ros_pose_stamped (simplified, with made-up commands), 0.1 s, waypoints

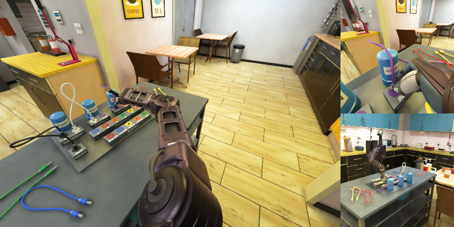R 516 -679 70, 69 5 -72, 8 -100 0, 0, tips 13 30 105, 14 46 106, 5 36 61, -8 34 55, -18 33 49. Base. Head -78 37. Camera 68 -89 506, 16 -78 -60, -98 -20 0
pose: {position: {x: 0.5161, y: -0.6789, z: 0.0700}, orientation: {x: -0.927, y: -0.037, z: -0.374, w: 0.014}}
gripper: {position: 0.0000}
thumb: {thumb_x: 0.0126, thumb_y: 0.0298, thumb_z: 0.1049}
index: {index_x: 0.0135, index_y: 0.0461, index_z: 0.1061}
middle: {middle_x: 0.0049, middle_y: 0.0361, middle_z: 0.0610}
ring: {ring_x: -0.0081, ring_y: 0.0335, ring_z: 0.0548}
little: {little_x: -0.0180, little_y: 0.0328, little_z: 0.0490}
base: {forward: 0.0000, left: 0.0000, turn_left: 0.000}
head: {pan: -1.365, tilt: 0.647}

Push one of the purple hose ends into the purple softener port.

pose: {position: {x: 0.5158, y: -0.6773, z: 0.0655}, orientation: {x: -0.927, y: -0.037, z: -0.374, w: 0.014}}
thumb: {thumb_x: 0.0154, thumb_y: 0.0541, thumb_z: 0.0939}
index: {index_x: 0.0186, index_y: 0.0206, index_z: 0.0933}
middle: {middle_x: 0.0055, middle_y: 0.0362, middle_z: 0.0571}
ring: {ring_x: -0.0081, ring_y: 0.0335, ring_z: 0.0516}
little: {little_x: -0.0169, little_y: 0.0338, little_z: 0.0462}
base: {forward: 0.0000, left: -0.0001, turn_left: 0.000}
head: {pan: -1.358, tilt: 0.648}
